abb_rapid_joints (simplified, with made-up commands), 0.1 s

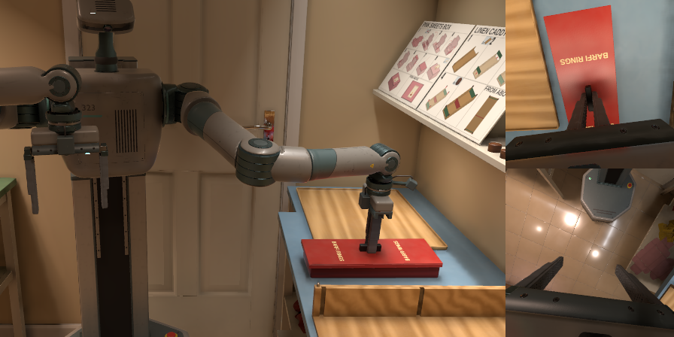R joints 105 33 -88 115 -74 94 -97, 510 -114 274, 0 0 -100, 0 100 0, 128. L joints 81 6 91 88 95 88 -18, 487 658 70, -7 2 -100, 97 -25 -7, 14. Torso joints 670. Base. Camera 1619 -95 694, -90 32 -30, 32 95 4
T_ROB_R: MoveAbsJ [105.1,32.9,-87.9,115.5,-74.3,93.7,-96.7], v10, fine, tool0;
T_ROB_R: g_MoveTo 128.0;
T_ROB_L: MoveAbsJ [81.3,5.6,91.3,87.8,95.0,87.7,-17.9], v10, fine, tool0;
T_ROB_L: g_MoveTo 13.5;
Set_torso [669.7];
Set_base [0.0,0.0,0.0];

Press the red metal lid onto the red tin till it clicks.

T_ROB_L: MoveAbsJ [81.1,5.9,91.4,88.6,95.1,87.7,-19.1], v60, fine, tool0;
T_ROB_L: g_MoveTo 0.0;
